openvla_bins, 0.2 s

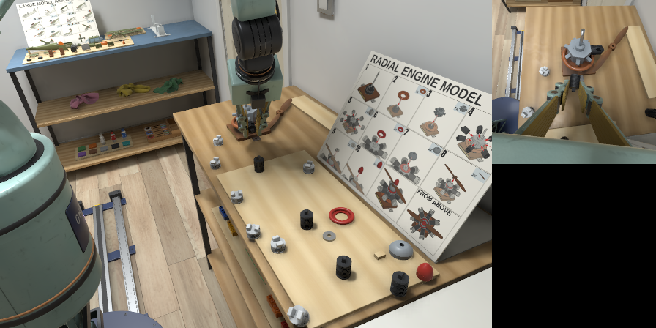R 17 -103 1070, -1 47 88, 99 -14 9, 25. Camera 1353, -9 -84 -53

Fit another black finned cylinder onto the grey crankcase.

128 128 129 128 128 128 35
